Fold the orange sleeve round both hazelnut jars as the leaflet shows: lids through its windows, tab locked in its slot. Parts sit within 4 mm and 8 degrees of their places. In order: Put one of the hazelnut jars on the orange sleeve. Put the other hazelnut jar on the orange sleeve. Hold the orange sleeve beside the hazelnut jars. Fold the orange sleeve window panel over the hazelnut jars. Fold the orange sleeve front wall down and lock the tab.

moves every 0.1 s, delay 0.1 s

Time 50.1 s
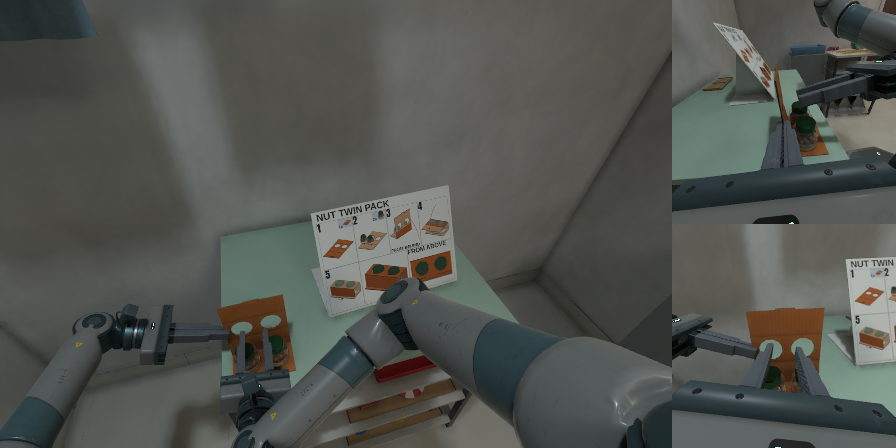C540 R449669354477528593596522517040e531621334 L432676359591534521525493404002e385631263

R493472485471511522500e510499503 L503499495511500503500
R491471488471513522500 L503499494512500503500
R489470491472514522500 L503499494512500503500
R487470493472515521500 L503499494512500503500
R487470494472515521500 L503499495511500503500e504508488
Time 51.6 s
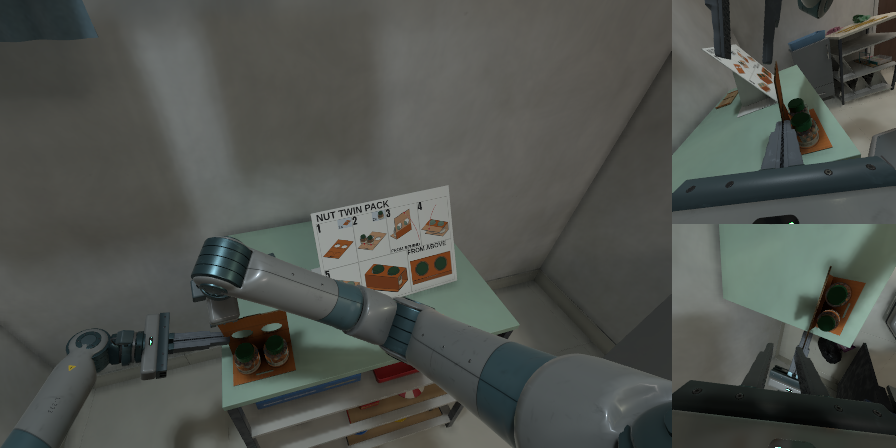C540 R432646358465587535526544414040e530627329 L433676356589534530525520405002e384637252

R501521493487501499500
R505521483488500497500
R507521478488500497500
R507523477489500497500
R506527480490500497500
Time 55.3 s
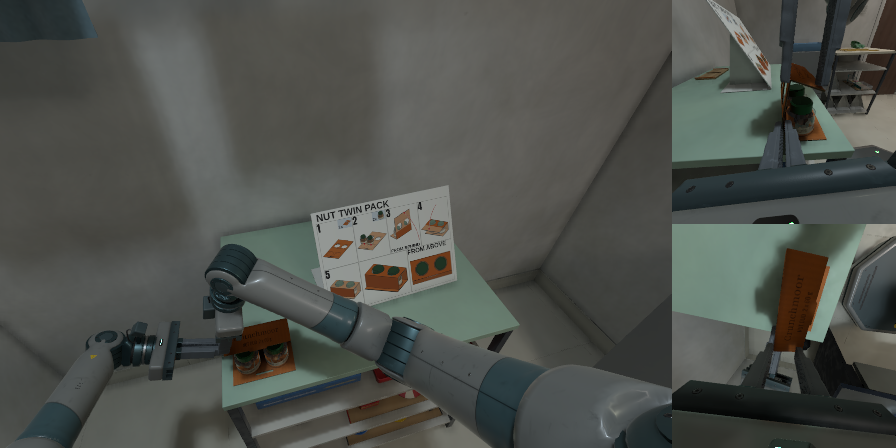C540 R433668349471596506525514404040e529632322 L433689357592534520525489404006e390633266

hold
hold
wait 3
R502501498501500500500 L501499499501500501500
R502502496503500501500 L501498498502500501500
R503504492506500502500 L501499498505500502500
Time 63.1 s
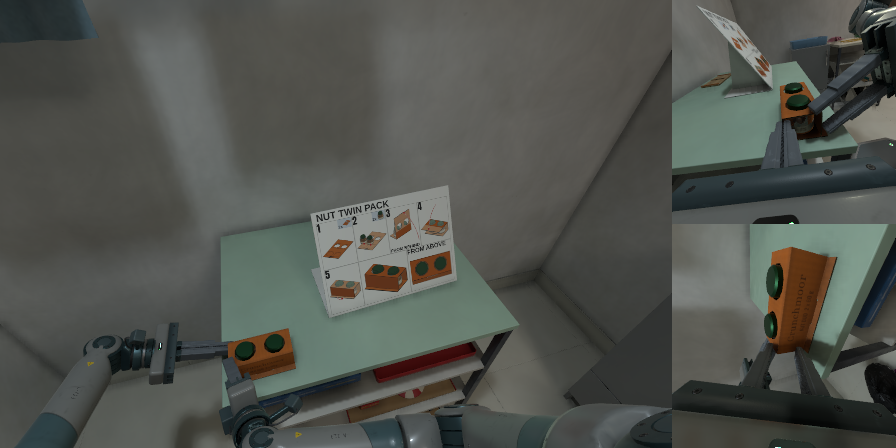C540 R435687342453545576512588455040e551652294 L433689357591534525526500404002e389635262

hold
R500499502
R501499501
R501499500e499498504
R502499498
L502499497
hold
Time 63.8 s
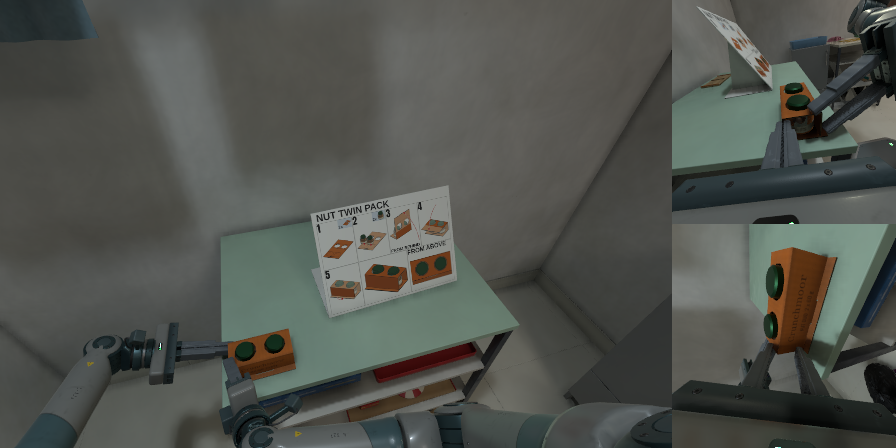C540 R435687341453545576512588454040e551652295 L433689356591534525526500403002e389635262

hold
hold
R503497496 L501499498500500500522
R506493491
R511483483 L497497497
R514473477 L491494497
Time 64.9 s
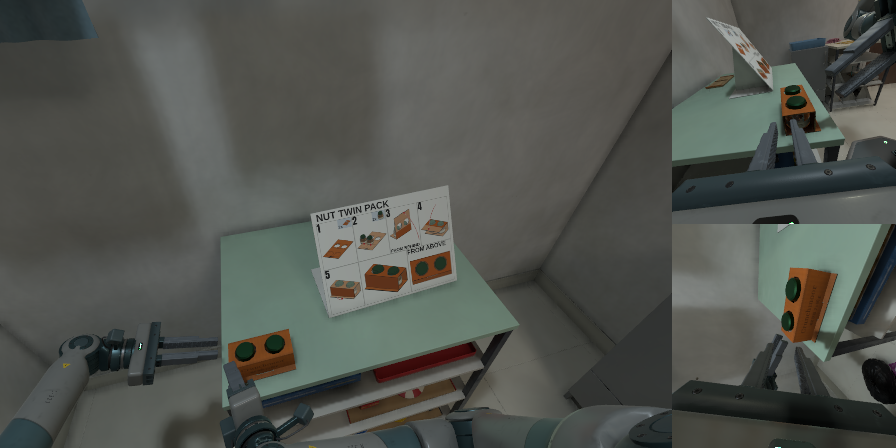C540 R441671331453545576512588454040e556653293 L423683353591534525526500404024e383633259

R503491497 L480479493
L490487496
L496493498
hold
hold
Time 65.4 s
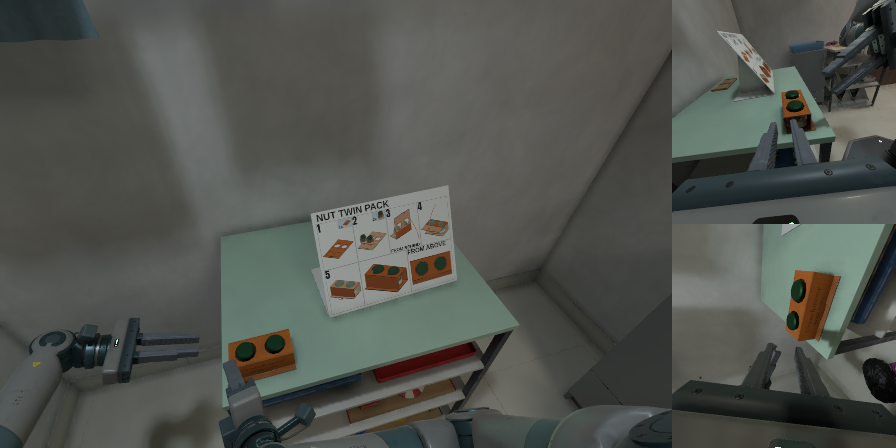C540 R442667330453545576512588455040e556653293 L416677351591534524526500403024e377630256

hold
R501499499
hold
hold
hold
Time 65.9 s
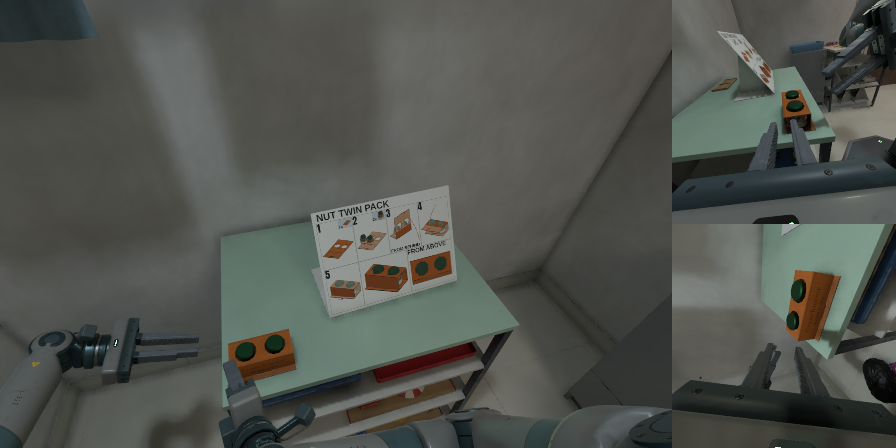C540 R442668330453545576512588455040e556653292 L416677351591534524526500403024e377630256

hold
hold
hold
hold
hold
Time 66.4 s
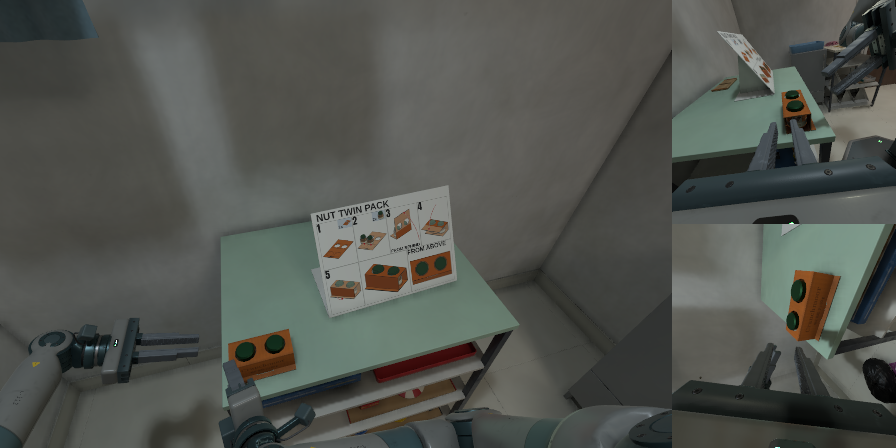C540 R442668330453545576512588455040e556653292 L416677351591534524526500403024e377630256

done
